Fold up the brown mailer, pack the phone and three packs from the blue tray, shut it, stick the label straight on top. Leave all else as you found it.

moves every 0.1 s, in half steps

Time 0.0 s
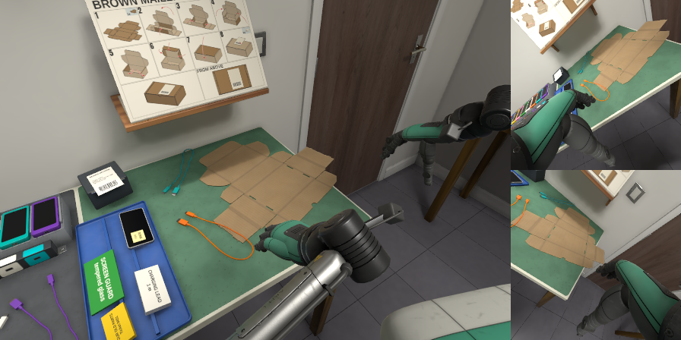C539 R589607382501600500447501585096t515488623i521606624m504606625r487607622l472604602e669591321 L518616323500600499553499415096t515512623i521394624m504394625r487393622l472396602e468588247

hold
R502494499 L502494499
R502482496e503482493 L502482496e497504512
R504466495501500502500e505462489 L502466496501500502500e496498515
R503450493e506442484 L502452496e499486513
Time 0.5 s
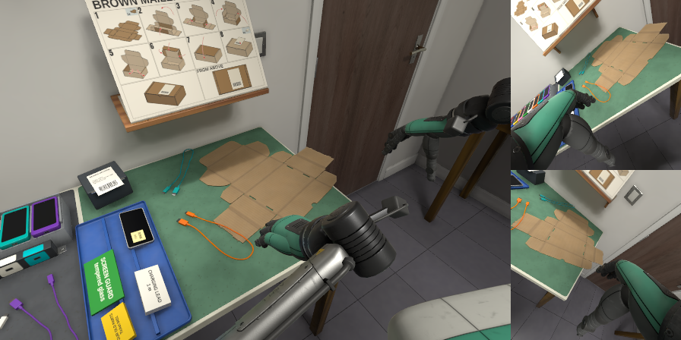C539 R589602381500600500447500585096t515488623i521606624m504606625r487607622l472604602e669588320 L518611322499600500553500415096t515512623i521394624m504394625r487393622l472396602e468588249

R504444495e501434484 L504446495e503478510
R500442497e498432487 L502444496e506474508
R500450500502500499500e501436487 L500450500500500500500e507472503
R498456501e501438487 L498456501e506470498
R500458500e502440489 L500458500e506468498
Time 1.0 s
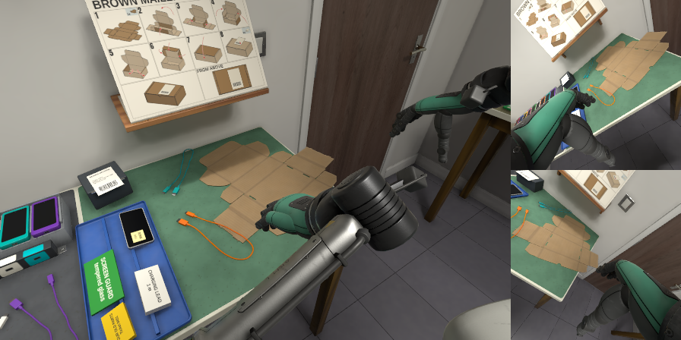C539 R589589381500600501447500585096t515488623i521606624m504606625r487607622l472604602e669571316 L518597322499600500553501415096t515512623i521394624m504394625r487393622l472396602e470581250

R500456500e500440490 L500456500e508466497
R500456500e500440490 L500456500e508466497
R498454501e497440490 L498456501e509468499
R498456501e499444491 L498456501e509470499
R498458501e500446493 L498460501e509470499
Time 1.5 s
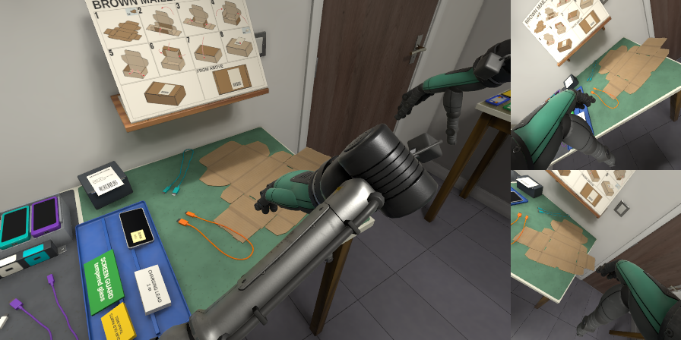C539 R589577381501600501447500585096t515488623i521606624m504606625r487607622l472604602e669556313 L518586322499600500553500415096t515512623i521394624m504394625r487393622l472396602e472573250

R500456503e500444493 L498458501e509470499
R501456502e497442492 L500458500e510470500
R500460500498500501500e498446494 L500458500e510474503
R498466501e498450497 L500464503e508480504
R498472504e499454498 L498474504499500498500e508486504
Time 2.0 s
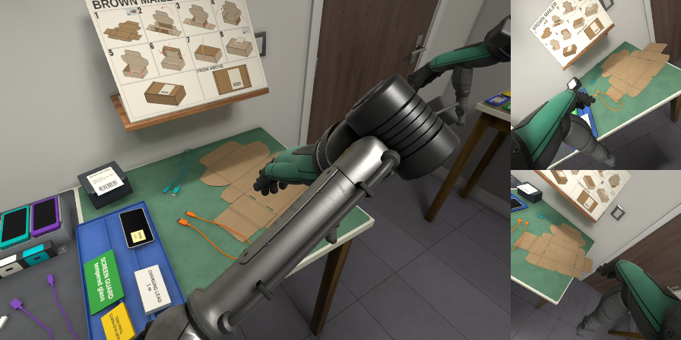C539 R589567381500600500447500585096t515488623i521606624m504606625r487607622l472604602e668542312 L518576322499600500553501415096t515512623i521394624m504394625r487393622l472396602e474566250

R498486504499500498500e498470501 L498488504e506502508
Le503510508
R498502501
hold
hold
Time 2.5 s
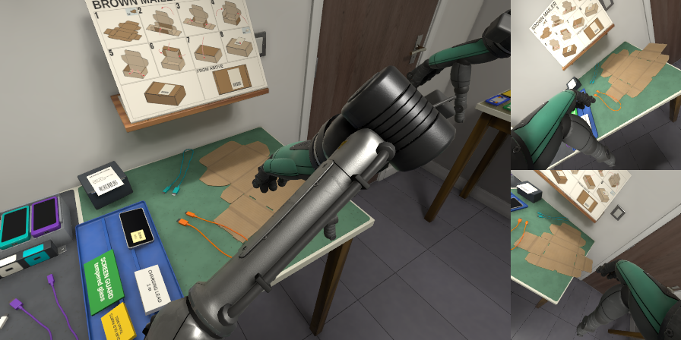C539 R588567382501600499447501585096t515488623i521606624m504606625r487607622l472604602e668539312 L518576323500600500552500415096t515512623i521394624m504394625r487393622l472396602e474567251

hold
hold
R506498501
R516500506501502502500
R533502511500504503500
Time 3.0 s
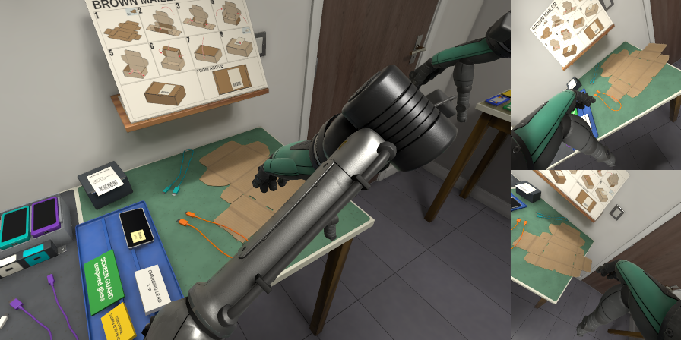C539 R590567382500600500448500585096t515488623i521606624m504606625r487607622l472604602e669539312 L518575323500600500552500415096t515512623i521394624m504394625r487393622l472396602e474567251

R549504514497504507500e527520490
R566510519496506508500e535528487
R578518520493506510500e542538487
R584528521491506511500e546550489
R583540519491502514500e547562491
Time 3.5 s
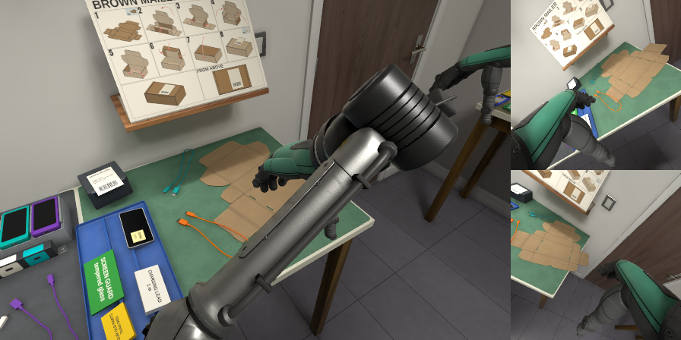C539 R608571387491599494452501588096t515488623i521606624m504606625r487607622l472604602e678548309 L518575323500600500552500415096t515512623i521394624m504394625r487393622l472396602e475567251

R576556517489498515500e545574495 L500500500
R563572512486494518500e539584499
R540584508484488519500e529592506
R511596502485482521500e516598516
R480598497487474519500e501600526
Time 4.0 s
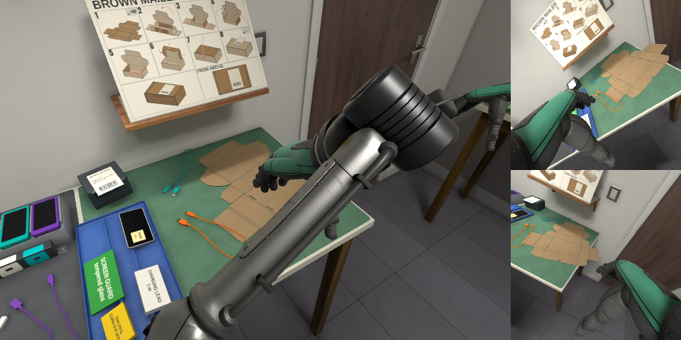C539 R618592389475595481443502582096t515488623i521606624m504606625r487607622l472604602e687570310 L518575323500600500552500415096t515512623i521394624m504394625r487393622l472396602e474567251

R447598489488464518500e484600539
R414594480492456516500e463594548
R386584471497450512500e446584556
R366572464501444509500e432572559
R358558457509438506500e420556560
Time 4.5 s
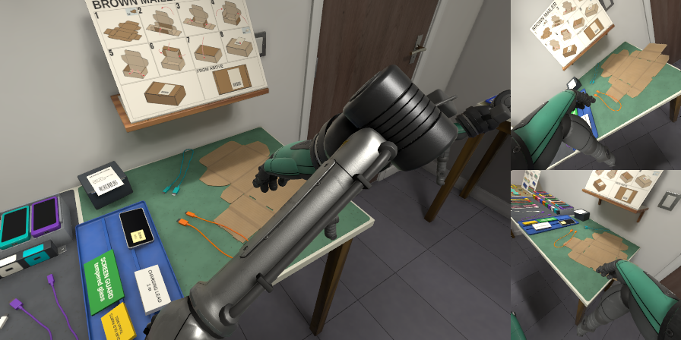C539 R593613382477591466414497552096t515488623i521606624m504606625r487607622l472604602e677593322 L518575323500600500553500415096t515512623i521394624m504394625r487393622l472396602e474567251

R353546450516434501500e410536560
R356534443522432499500e404516559
R361524437525432497500e403502553
R375516435527434493500e404488544
R388506437529438492500e408476537
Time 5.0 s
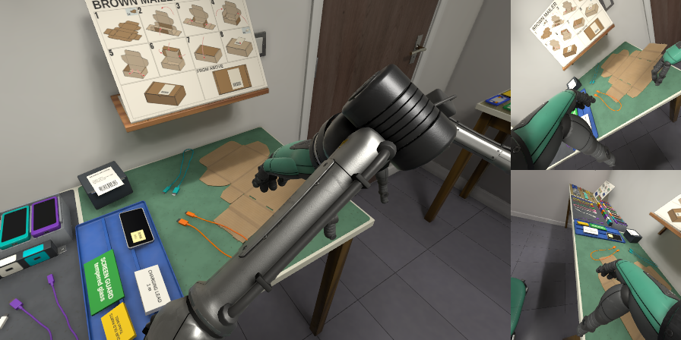C539 R559621367498597476400496493096t515488623i521606624m504606625r487607622l472604602e653597336 L518575323500600500552500415096t515512623i521394624m504394625r487393622l472396602e475567251

R406502442530444491500e418470530
R421502448529450492500e429466521
R436500455526456491500e439466514
R450496465521464492500e445468510
R466498473519472492500e457476506
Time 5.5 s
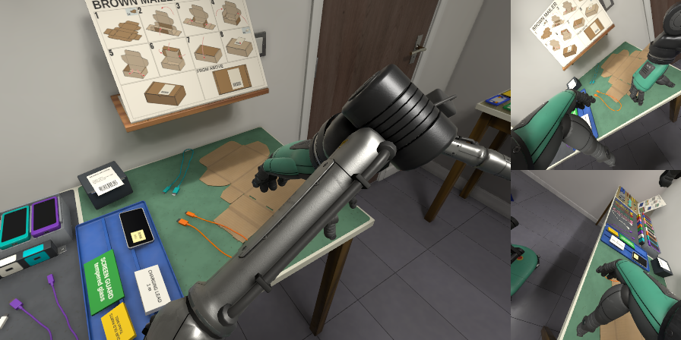C539 R542621357511599500411510456096t515488623i521606624m504606625r487607622l472604602e634588342 L518575323500600500552500415096t515512623i521394624m504394625r487393622l472396602e475567251

R476498483514480495500e471480504
R485498489510488497500
R494498495504494499500
hold
hold
hold
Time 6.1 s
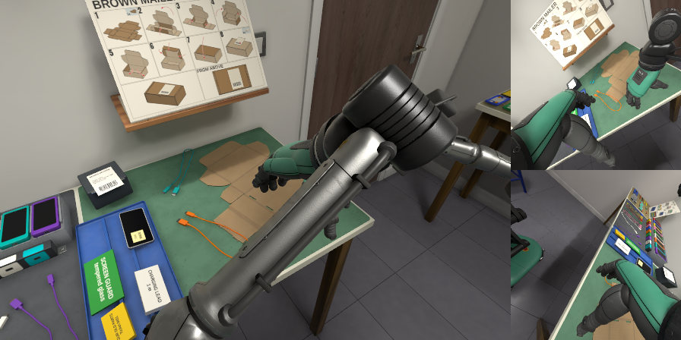C539 R539621355513599507415515449096t515488623i521606624m504606625r487607622l472604602e630585342 L518575323500600500552500415096t515512623i521394624m504394625r487393622l472396602e475567251

B502499500
B507496500
B513491500
B519487499
B525483499
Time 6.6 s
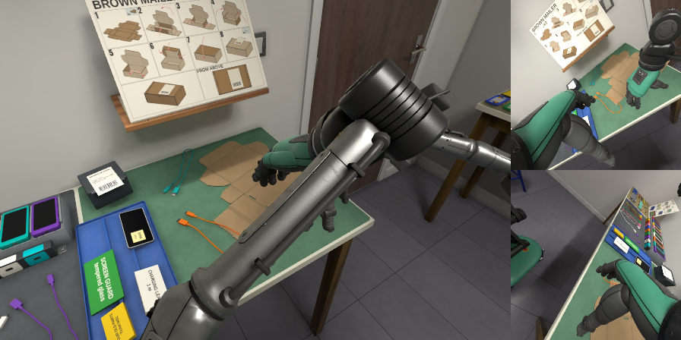C539 R540621360513599507415515449096t515488623i521606624m504606625r487607622l472604602e630585348 L518575327500600500552500415096t515512623i521394624m504394625r487393622l472396602e475567256

B530480499
B534477500
B536475499
B538474499
B539473499
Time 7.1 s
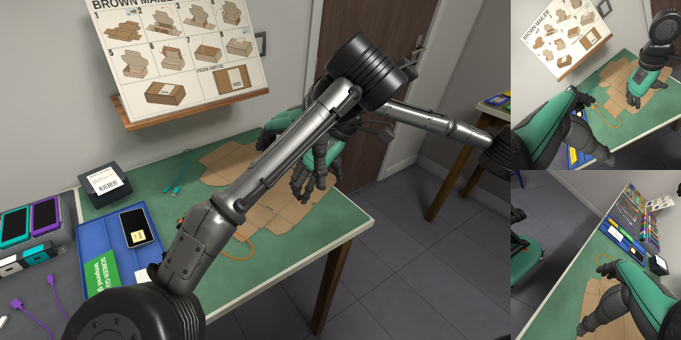C539 R541621381513599507415514450096t515488623i521606624m504606625r487607622l472604602e631585368 L519575349500600500552500415096t515512623i521394624m504394625r487393622l472396602e476567277

B539474499
B538475499
B535476499
B532478500
B527482500
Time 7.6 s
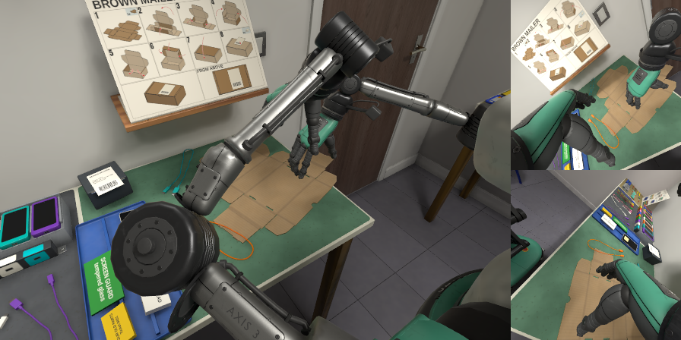C539 R542621404513599507415514450096t515488623i521606624m504606625r487607622l472604602e632585390 L520576372500600499552500415096t515512623i521394624m504394625r487393622l472396602e477567300

B522486500
B516489499
B510493499
hold
hold
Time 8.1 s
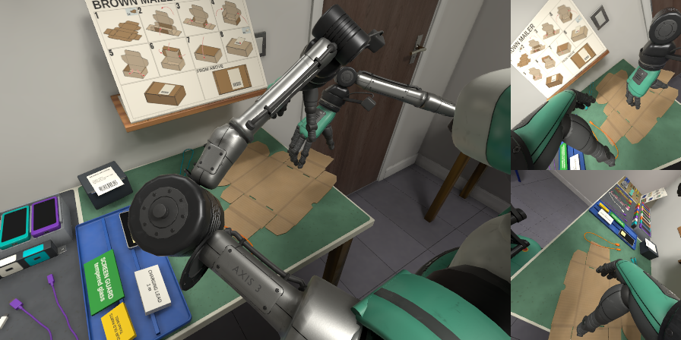C539 R543621413513599507415514450096t515488623i521606624m504606625r487607622l472604602e633585399 L521576381500600499552499414096t515512623i521394624m504394625r487393622l472396602e477567309

B501499500
B502498500
B503498500
B504498500
B505497500
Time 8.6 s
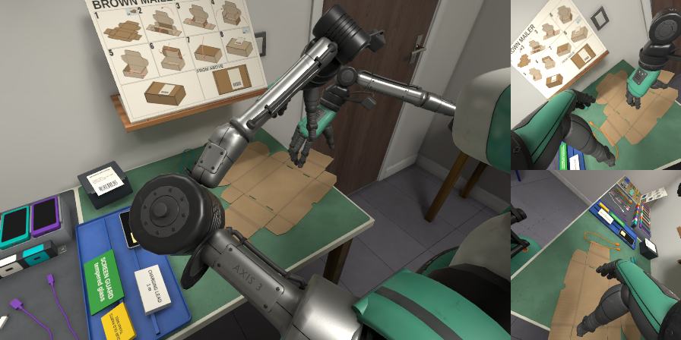C539 R543621414513599507415514450096t515488623i521606624m504606625r487607622l472604602e633585400 L521575382500600500552500414096t515512623i521394624m504394625r487393622l472396602e477567310

B506496500
B506496500
B506496500
B507495500
B508494500
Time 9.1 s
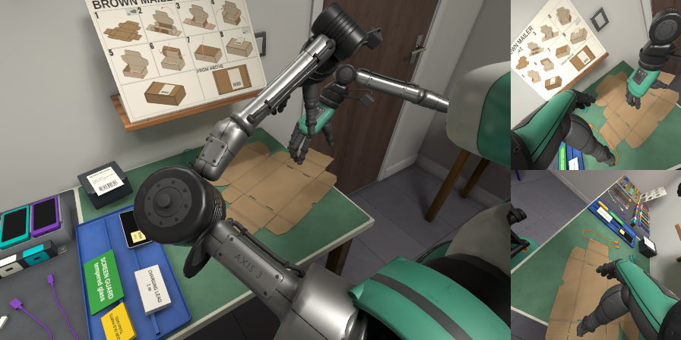C539 R543621418513599507415514450096t515488623i521606624m504606625r487607622l472604602e633585404 L521575385500600500552500414096t515512623i521394624m504394625r487393622l472396602e477567314

B508494500
B508494500
B509494500
B510494500
B510494500
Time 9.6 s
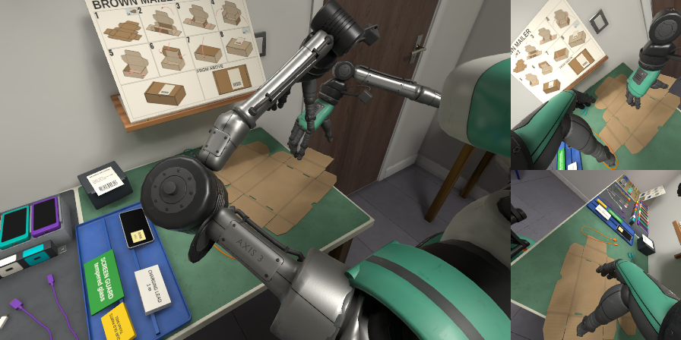C539 R543621423513599507415514450096t515488623i521606624m504606625r487607622l472604602e633585409 L521575390500600500552500414096t515512623i521394624m504394625r487393622l472396602e477567319

B509494499
R500500500 B509494499
B510493500
B510493500
B509493500
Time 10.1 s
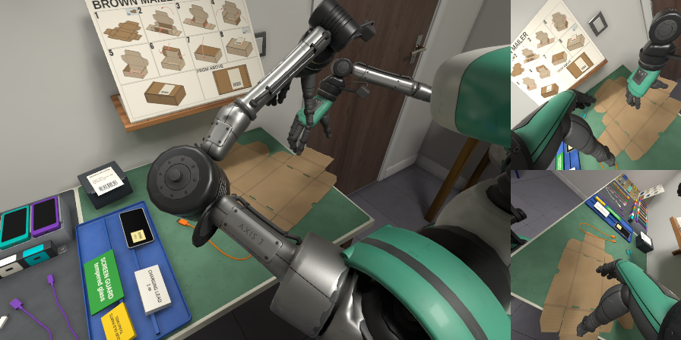C539 R544621429513599507414514450096t515488623i521606624m504606625r487607622l472604602e634585415 L522575396500600500552500414096t515512623i521394624m504394625r487393622l472396602e478567325

B509494500
B509494500
B509495500
B508495500
B507495500
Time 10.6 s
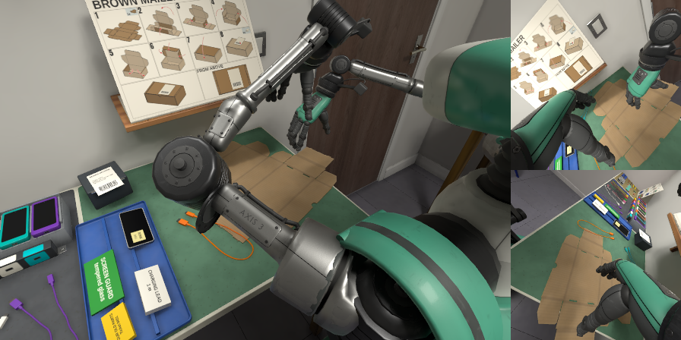C539 R544621434513599507414514450096t515488623i521606624m504606625r487607622l472604602e634585420 L522575402500600500552500414096t515512623i521394624m504394625r487393622l472396602e478567331

B507495499
B506496499
B506496500
B505497500
B504497500
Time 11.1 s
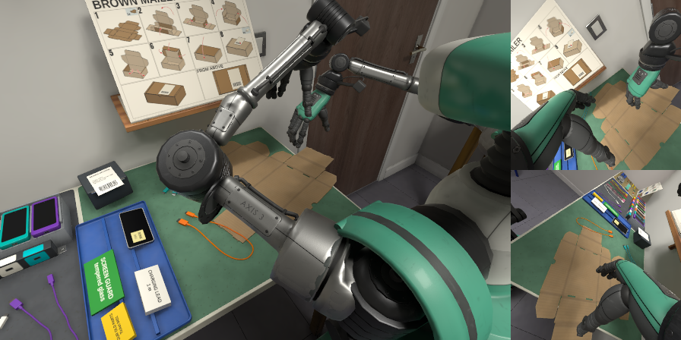C539 R544621438513599507414514450096t515488623i521606624m504606625r487607622l472604602e634585424 L522575406500600500552500414096t515512623i521394624m504394625r487393622l472396602e478567335

B503498500
B503498500
hold
hold
hold
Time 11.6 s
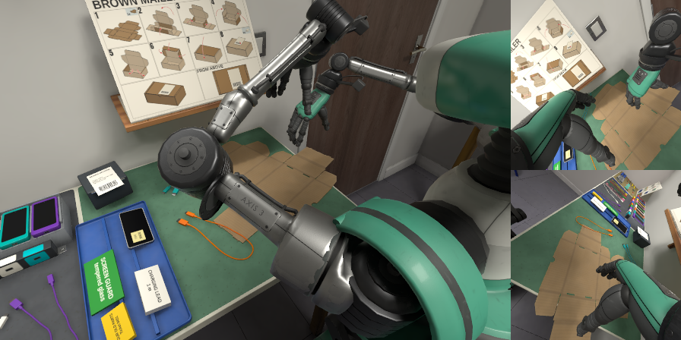C539 R544621440513599507414514450096t515488623i521606624m504606625r487607622l472604602e634585425 L522575407500600500551500414096t515512623i521394624m504394625r487393622l472396602e478567336

hold
hold
hold
hold
hold
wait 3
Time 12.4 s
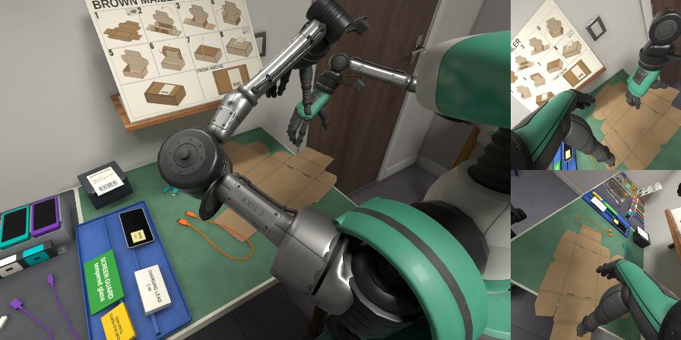C539 R544621439513599507414514450096t515488623i521606624m504606625r487607622l472604602e634585425 L522575407500600500551500414096t515512623i521394624m504394625r487393622l472396602e478567336

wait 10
R500500500 L499502498500502500500
R501506502 L490518493498510501500e484504477
R501516504 L478540486497522500500e467516455
R500526507 L463566480496538501500e454536432
R500534510 L451588473494550499500
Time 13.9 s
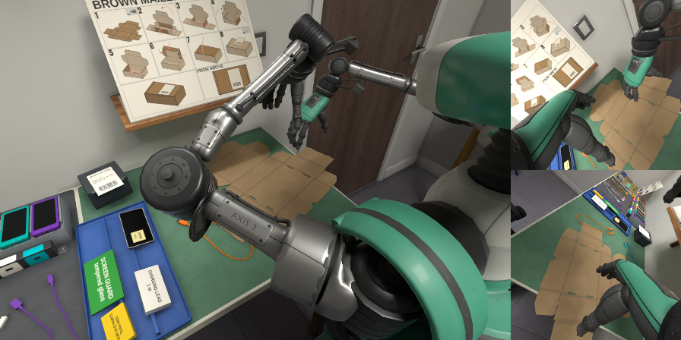C539 R545625441513599507414514450096t515488623i521606624m504606625r487607622l472604602e634587425 L517585404499600497534498406096t515512623i521394624m504394625r487393622l472396602e473570328

R501536512 L446596470494556499500
R504538512 L447600467493556500500
R504536512 L448598469493556500500
R504538512 L449598470493556500500
R503538510 L449598470493558500500
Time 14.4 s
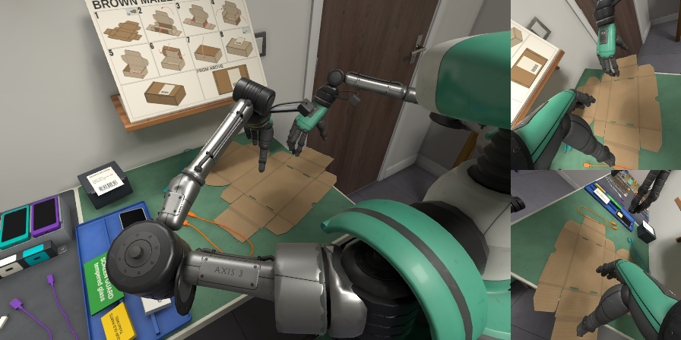C539 R545635444513599507414514450096t515488623i521606624m504606625r487607622l472604602e635591425 L504610396497600492485492401096t515512623i521394624m504394625r487393622l472396602e464586307

R501538509 L446598470493558500500
R500538507500502500500 L446598470493556500500
R501540504 L448600469496556501500
R501540502 L453604472496552501500
R500538500e499510498 L461604476496544501500
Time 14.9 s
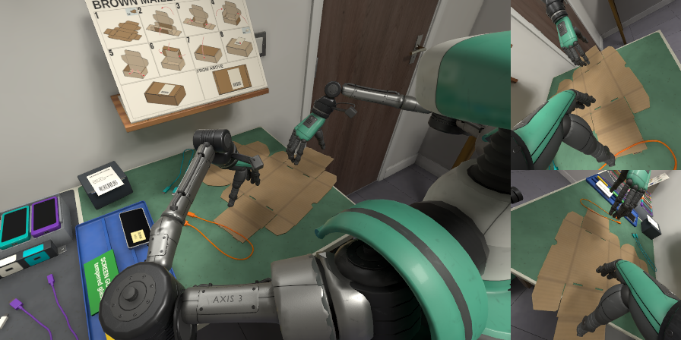C539 R545645445513599507414514451096t515488623i521606624m504606625r487607622l472604602e635595424 L491636389493599490442487420096t515512623i521394624m504394625r487393622l472396602e464594295

R500530500e502502499 L477590485497526502500
R500522500e502502499 L491568494498510501500
R503512500e502506499 L499538498
hold
hold
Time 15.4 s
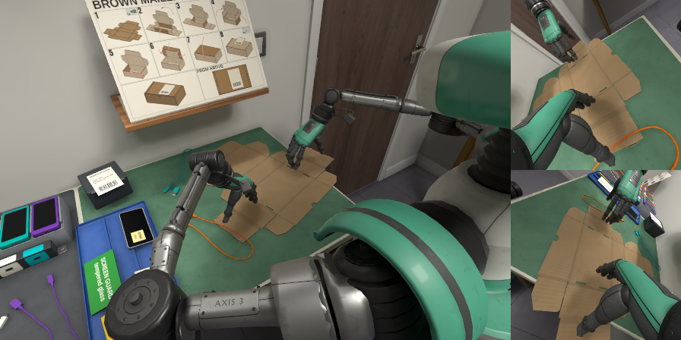C539 R546649445513599507414514451096t515488623i521606624m504606625r487607622l472604602e635596424 L489648387492599489436486424096t515512623i521394624m504394625r487393622l472396602e465598293

hold
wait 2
R500504500 L501506502
R500510500 L501512502
R500520500 L502520499
R500524500 L502524499
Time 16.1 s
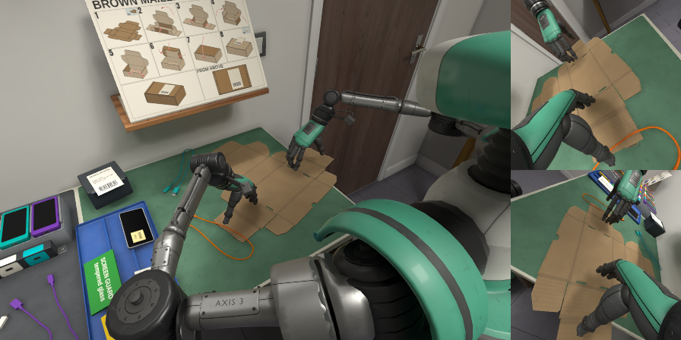C539 R546651445513599507414514451096t515488623i521606624m504606625r487607622l472604602e635597424 L489650388492599489436486424096t515512623i521394624m504394625r487393622l472396602e465599294

R502528499 L502528499
R502528499 L501528502
R502524499 L501524502501500502500
R500516500 L501516502
R500508500 L502508499
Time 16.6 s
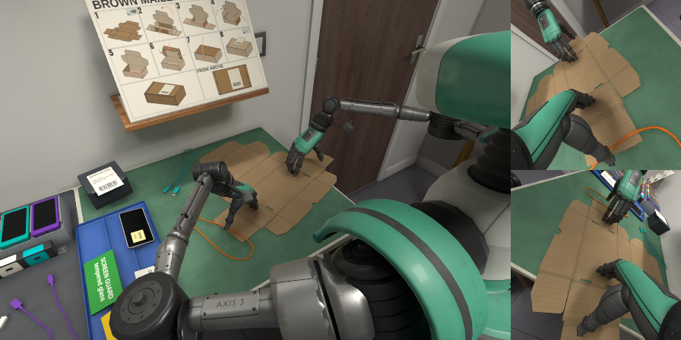C539 R546657445513599507414514451096t515488623i521606624m504606625r487607622l472604602e634600423 L489656388491599490436486424096t515512623i521394624m504394625r487393622l472396602e466601294

hold
hold
hold
R504502502 L503504500
R508502504 L507504503
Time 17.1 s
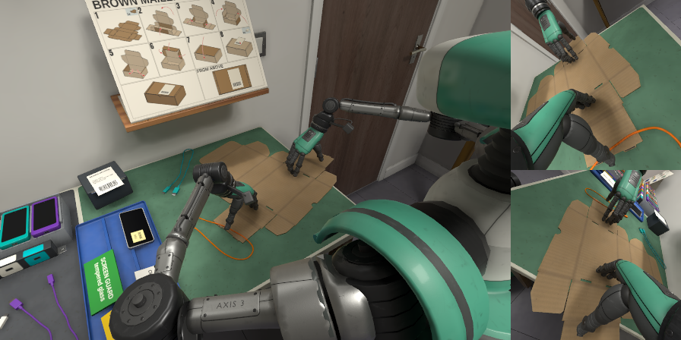C539 R546657445512599507414514451096t515488623i521606624m504607625r487607622l472604602e635600423 L489656388491599491436487424096t515512623i521394624m504395625r487393622l472396602e466601293

R515502507 L511504509497502500500m500499500
R520502510499502498500 L515504514497504500500m501497500
R526502509499506498500 L514504519498508501500
R528502505499510498500 L509504523497510502500
R529502499502514499500m500498501 L503504528497514502500m500496500
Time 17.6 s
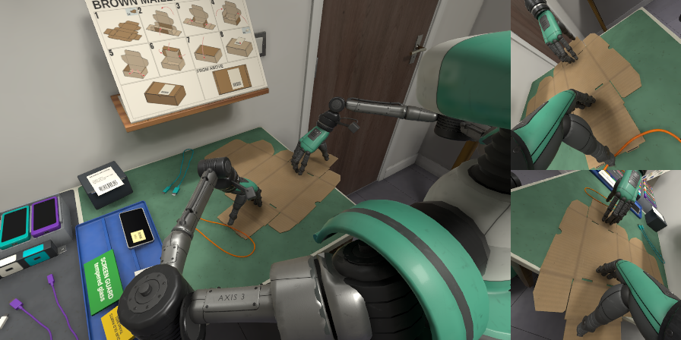C539 R551657446513599505412514455096t515488623i521606624m504608625r487607622l472604602e639600423 L492656392491599491432487428096t515512623i521394624m505396625r487393622l472396602e466602298

R525502494502516499500 L494504529498516501500
R521504488499518498500 L487504529498518501500m499495500
R516504484499518498500m501498501 L479504530498518501500m498496500
R512504479499518498500m501497501 L477504526498520501500
R509504479500518497500e525488497 L476504525498518501500
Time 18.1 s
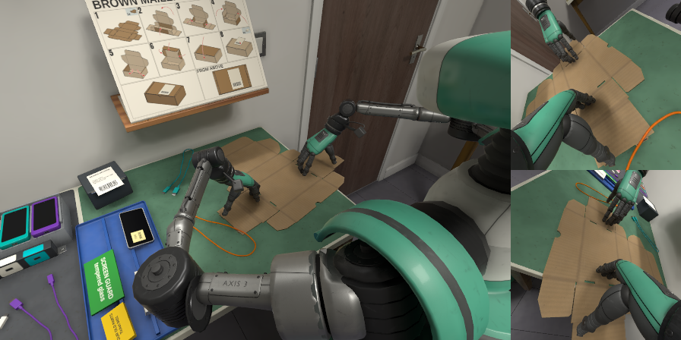C539 R555657443513599504406513470096t515488623i521606624m503607625r487607622l472604602e648599422 L488656399490599493421487440096t515512623i521394624m505391625r487393622l472396602e468604307

R506504478500516497500 L478504521498516501500m498500501
R504504482499512498500m502498500 L481504518497512502500m498501501
R502504486499508498500m502498500 L488504514497510502500m498502501
R501504492499506498500 L490504510m497504501
hold
